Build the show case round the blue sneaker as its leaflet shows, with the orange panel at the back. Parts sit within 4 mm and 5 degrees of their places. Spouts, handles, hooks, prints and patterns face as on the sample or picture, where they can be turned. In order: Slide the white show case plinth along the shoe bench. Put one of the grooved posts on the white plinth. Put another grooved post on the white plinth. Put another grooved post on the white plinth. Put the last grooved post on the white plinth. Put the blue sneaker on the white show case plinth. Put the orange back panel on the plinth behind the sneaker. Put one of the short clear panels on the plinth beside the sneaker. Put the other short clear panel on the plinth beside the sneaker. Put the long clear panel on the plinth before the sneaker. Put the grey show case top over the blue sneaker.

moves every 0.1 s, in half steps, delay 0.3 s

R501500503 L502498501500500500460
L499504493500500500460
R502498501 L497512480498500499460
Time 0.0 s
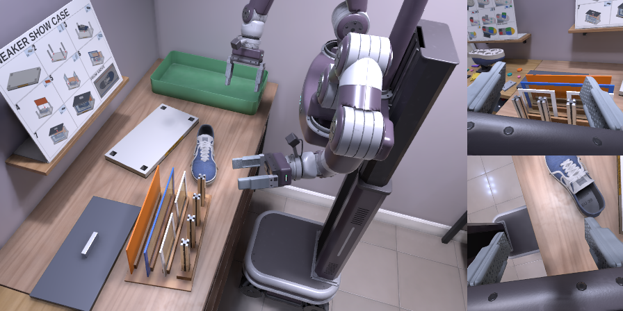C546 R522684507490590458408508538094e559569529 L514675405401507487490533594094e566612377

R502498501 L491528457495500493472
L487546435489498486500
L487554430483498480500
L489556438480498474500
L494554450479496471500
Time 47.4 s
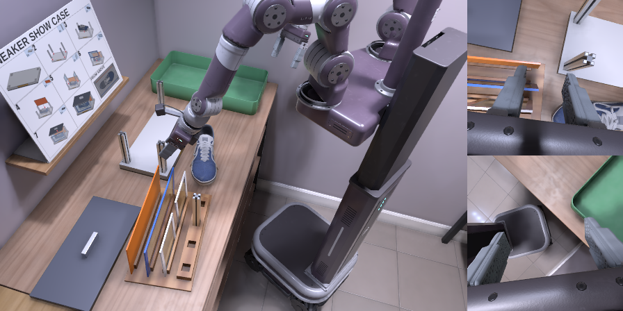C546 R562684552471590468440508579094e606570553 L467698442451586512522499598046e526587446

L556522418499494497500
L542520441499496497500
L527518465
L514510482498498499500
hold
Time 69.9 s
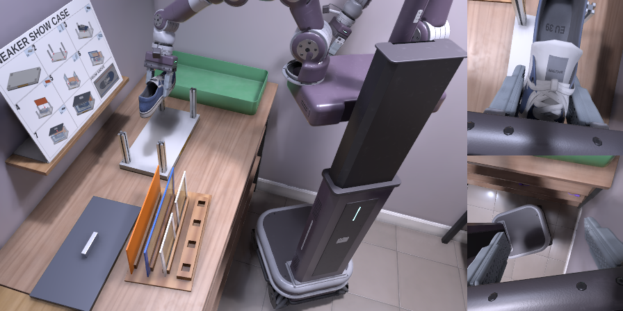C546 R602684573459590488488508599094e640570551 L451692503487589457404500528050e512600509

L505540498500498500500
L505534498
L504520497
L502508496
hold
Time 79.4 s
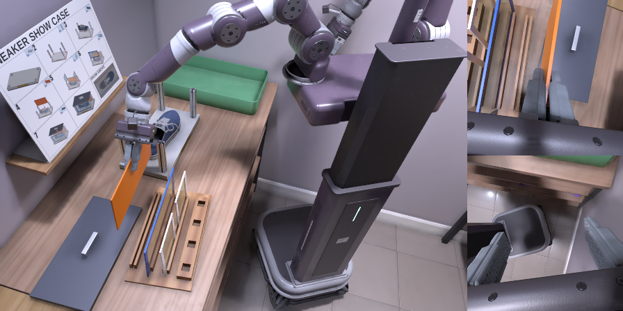C546 R602684573459590488488508599094e640570550 L442697426488582444401497517008e504609473

L493472605
L498474605501504498500
L499474603501504498500
L499474603501504498500
L500474606501504498500
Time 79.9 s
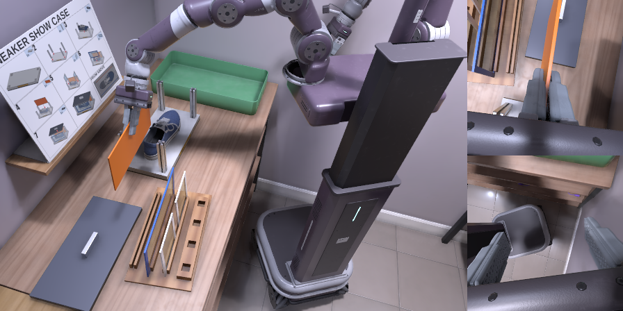C546 R602684573459590488488508599094e640570550 L438688453487582444402498520008e504603487

L498476605501504498500
L495476605500504500500
L493480605500504500500
L492484602501504498500
L493494588501504498500
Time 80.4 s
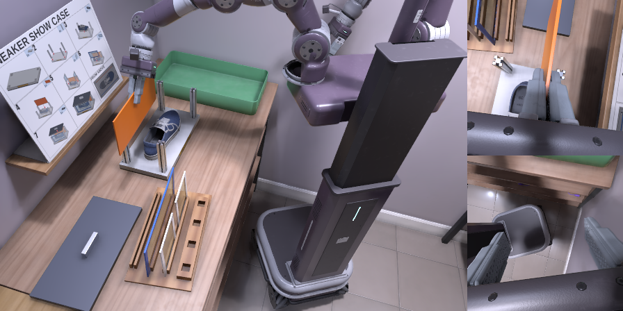C546 R602684573459590488488508599094e640570550 L437682481486582444403500524008e505601501

L492504568e491532536
Re500502500 L496516538502502501500e493534521
L499522515
L502514501
hold
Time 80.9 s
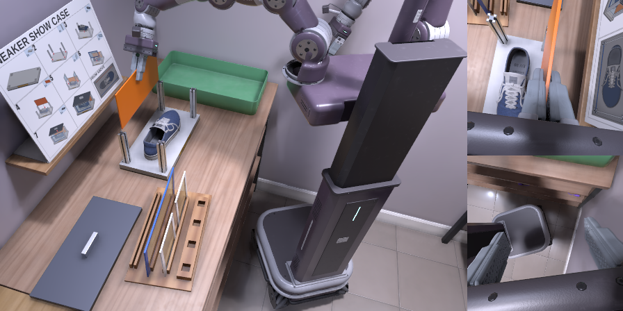C546 R602684573459590488488508599094e640570550 L435680506485582444404501527008e503606514

hold
hold
hold
hold
L504496497
hold
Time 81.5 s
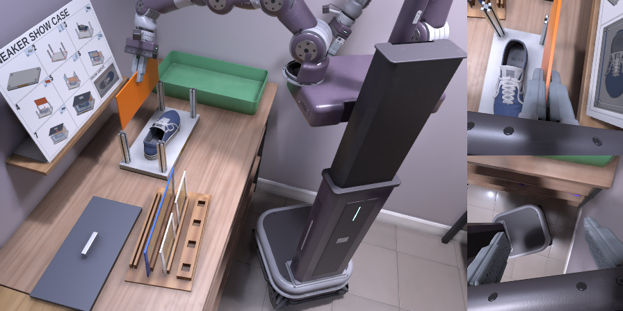C546 R602684573459590488488508599094e640570550 L434683508485582445404501527008e502609515

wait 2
L504504497498500499500
L504514497
L503522499
L503526499
L503532499
L504536497
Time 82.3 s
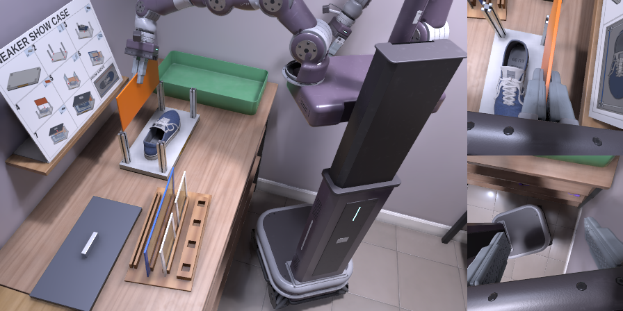C546 R602684573459590488488508599094e640570550 L434685507485582444404501527008e502610515

L504538497
L503538499
L503538499
L503538499
L503538499
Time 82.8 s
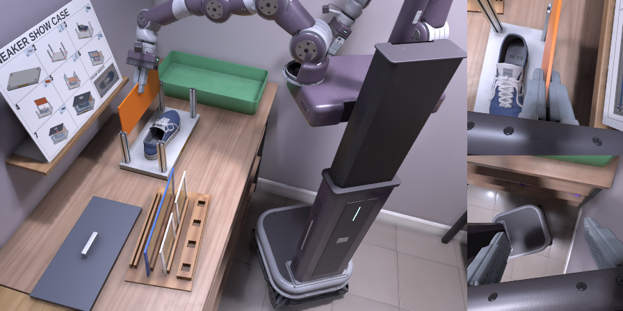C546 R602684573459590488488508599094e640570550 L434695507485582444404501527008e501617516

L504538497
L504540497
L504540497
L504538500
L504536500
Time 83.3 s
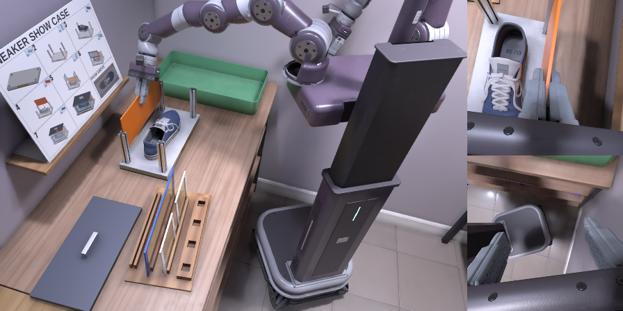C546 R602684573459590488488508599094e640570550 L434706507485582444404501527008e499625517

L503532499
L503522499
L504512497
hold
hold
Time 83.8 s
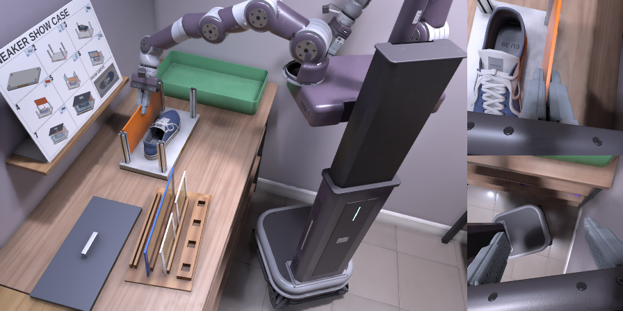C546 R602684573459590488488508599094e640570550 L435717507485582444404501527008e498634517

hold
L503500499500500500519
hold
hold
hold
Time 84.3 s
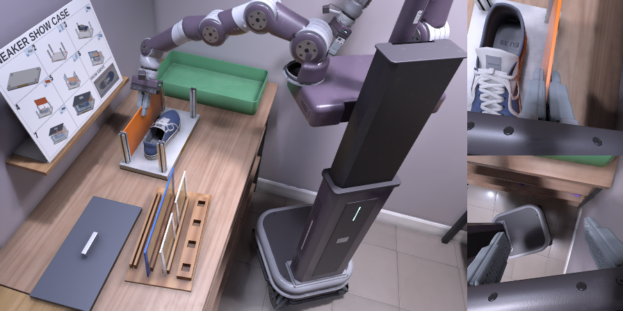C546 R602684573459590488488508599094e640570550 L435719507485582445404501527008e498636517

L504494497
L504480497
L504462497
L505438496
L507422490
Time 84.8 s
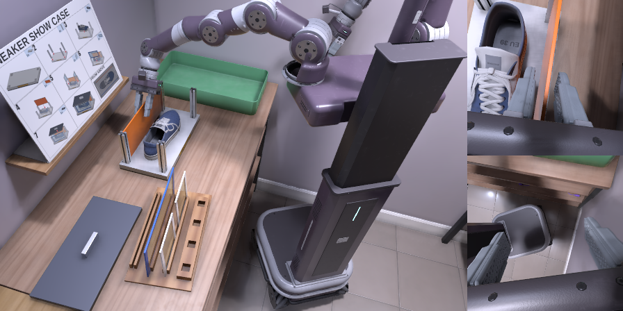C546 R602684573459590488488508599094e640570550 L435719507485582445404501527027e498635517

L518426469
L531442444501496498500
L543462421501494498500e524442458
L549480406499494497500e528456449
L551492398499494497500
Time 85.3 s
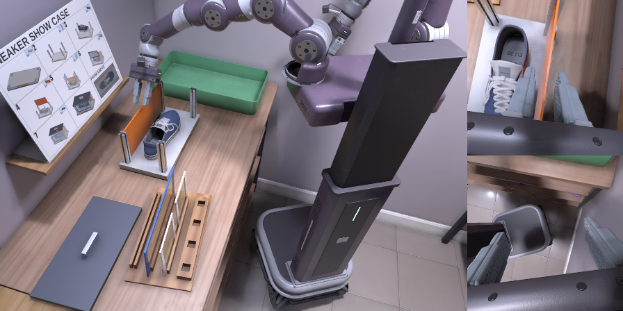C546 R602684573459590488488508599094e640570550 L436704504485582445404501528027e500620515

L553498397
L553502397501496498500
L552502399501494498500
L553504397
L555506398498496499500
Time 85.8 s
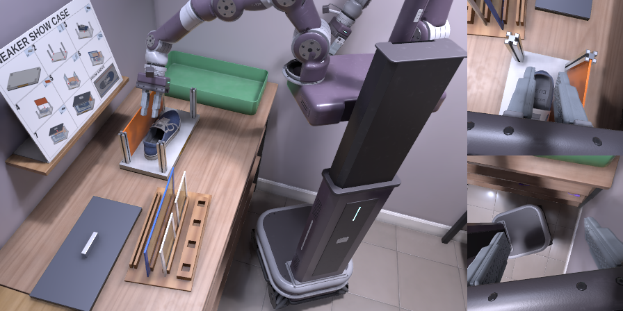C546 R602684573459590488488508599094e640570551 L448699480488583445403502524027e508607501

L555510398498494499500
L555514398501494498500
L554518400501496498500
L550520402498496499500
L549526401498494499500
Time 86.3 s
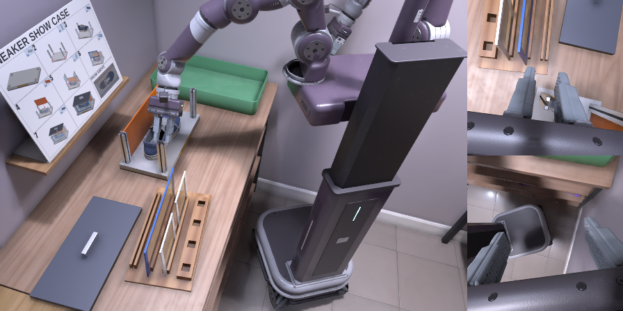C546 R602684573459590488488508599094e640570551 L462701453491583445402502520027e514602487

L541528407
L530522428501498498500
L519514454500498500500e506516476
L509506478e506512489
Le501506498
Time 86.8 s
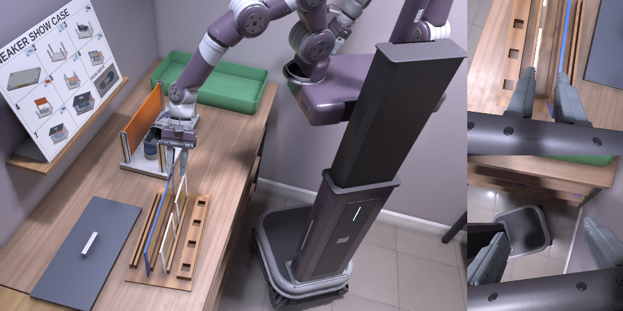C546 R602684573459590488488508599094e640570551 L474708427494584446401503516027e518605473

L502496501498500499500
hold
hold
hold
hold
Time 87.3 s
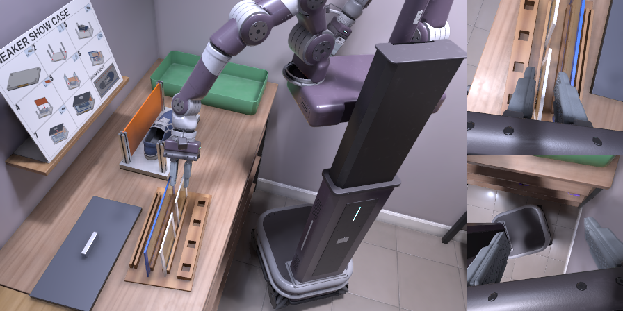C546 R602684573459590488488508599094e640570550 L477710421495584446401504515027e519607469

hold
L502498501
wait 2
L500512500
L500526500
L500542500
L502550501
L502546501
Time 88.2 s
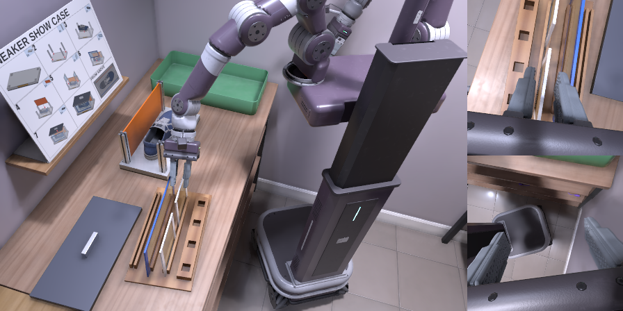C546 R602684573459590488488508599094e640570550 L477711421495584446401504515027e519608469

L501532503
L501516503
hold
hold
L503498499500500500474
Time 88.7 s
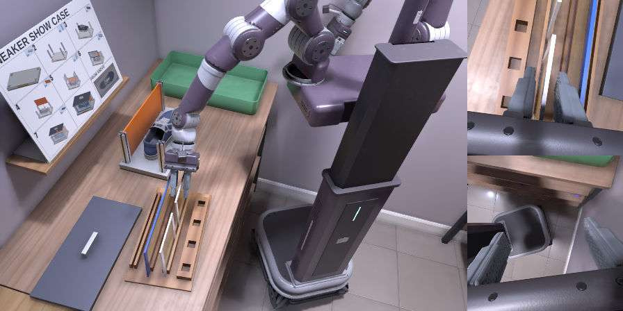C546 R602684573459590488488508599094e640570550 L476723421496584446401504515027e516617468

hold
L500498500
hold
hold
hold
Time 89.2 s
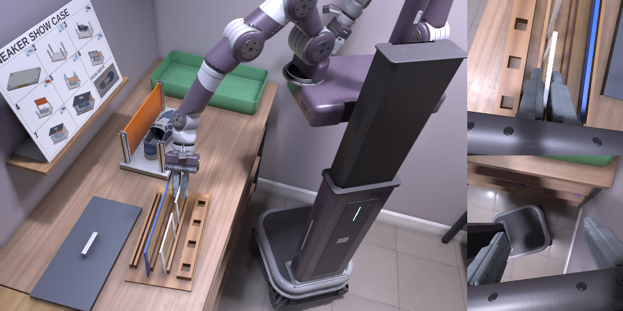C546 R602684573459590488488508599094e640570550 L476724421496584446401504515008e516618468

L502480501
L501460503
L504438509501504503500
L508422520501510503500
L516420542500520500500
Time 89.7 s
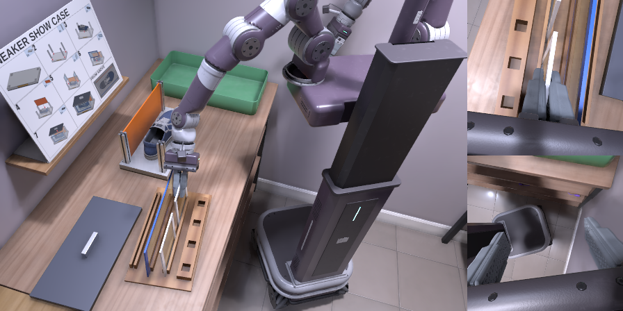C546 R602684573459590488488508599094e640570550 L476721421496584446401505515007e516617468

Re501500498 L522426563498530499500e538416535
L521436576500536500500
L518446583501538498500
L514458591501538498500
L508462594503536499500
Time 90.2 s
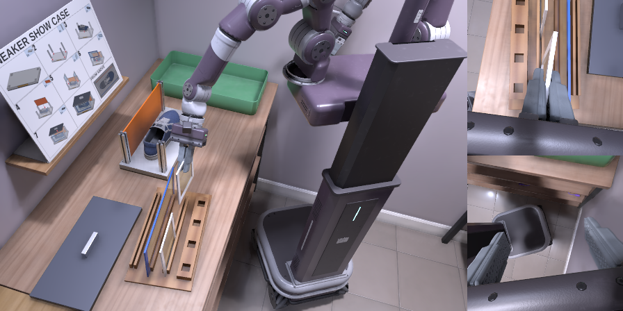C546 R602684573459590488488508599094e640570550 L479702432484583447405503532007e525599474

L500466597503536499500
L493468600500538500500
L489472605502538501500
L484474609503538499500
L480478609503538499500
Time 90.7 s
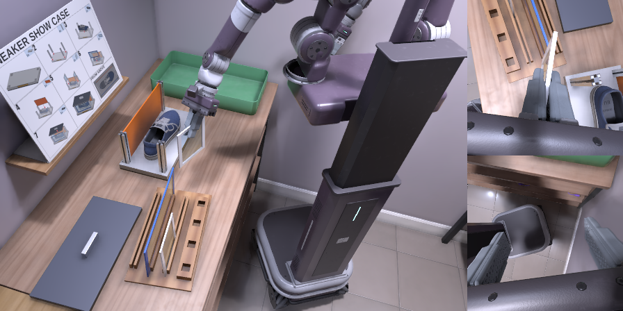C546 R602684573459590488488508599094e640570550 L481691456468584456422503562007e537586486

L476478612502540501500
L474480611502540501500
L474482611503538499500
L471484609503538499500
L469486608502540501500
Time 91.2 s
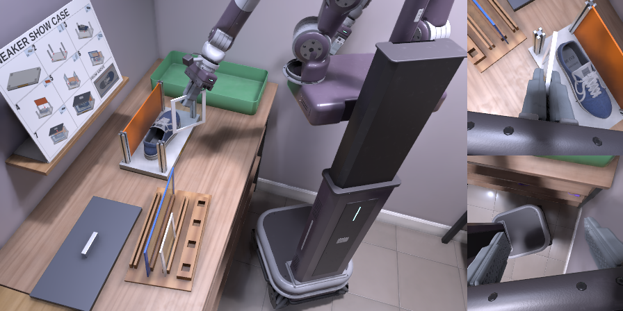C546 R602684573459590488488508599094e640570550 L475684486454584470448502586007e540578494

L469486603502540501500
L471486600502538501500
L473488596503538499500
L475488593503538499500
L476488589502538501500
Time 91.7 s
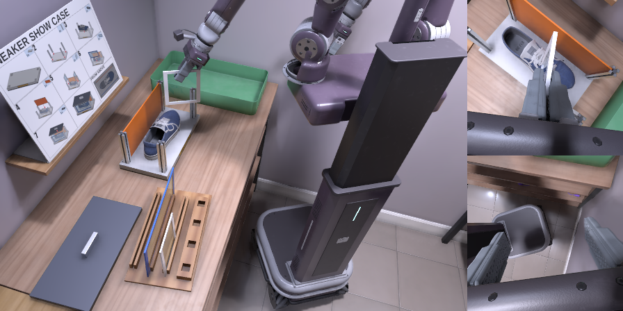C546 R602684573459590488488508599094e640570550 L467681514447584488481502598007e536576503

L479490584502538501500
L482496574502536501500
L488504559502530501500
L492516537502520501500
L498522517
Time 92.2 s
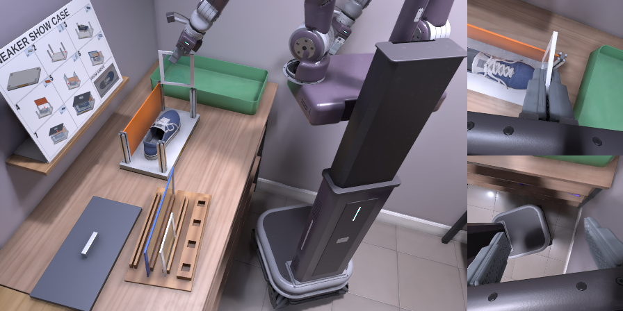C546 R602684573459590488488508599094e640570550 L460679538447585507515501599007e529576511

L503514504
L503502499
hold
hold
L503506499500502500500
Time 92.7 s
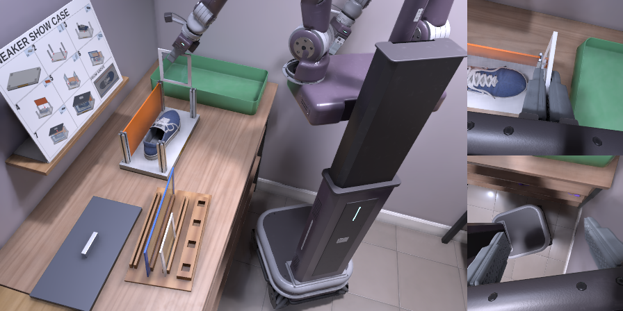C546 R602684573459590488488508599094e640570550 L458683545448584514527500596007e526580514

L504514497500504500500
L504522497
L504526497
L504532497
L504538497
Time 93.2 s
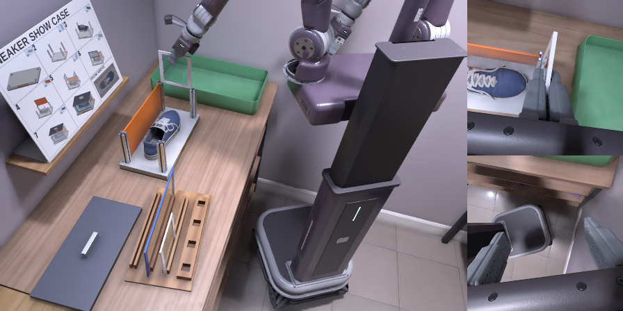C546 R602684573459590488488508599094e640570550 L458686545449584515528500596007e526582514

L504538497
L504540497
L502538496
L504538497
L504538497
